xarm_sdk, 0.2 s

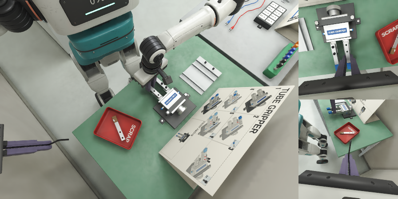R 404 -364 141, 16 55 -82, 96 -28 0, 4. L 359 67 54, 0 0 -100, 25 -97 0, 15. Base. Camera 605 -102 703, -28 20 -94, 51 86 3
right.set_servo_cartesian([403.9, -364.4, 141.5, -179.9, -34.8, 73.8])
right.set_gripper_position(25)
left.set_servo_cartesian([359.1, 66.7, 53.9, 180.0, 0.0, 14.5])
left.set_gripper_position(99)
base.move(0.0, 0.0, 0.0)

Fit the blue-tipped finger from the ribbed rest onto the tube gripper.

right.set_servo_cartesian([404.0, -364.4, 141.4, -179.8, -34.9, 73.8])
right.set_gripper_position(0)
left.set_gripper_position(198)
base.move(-0.2, 0.0, 0.0)
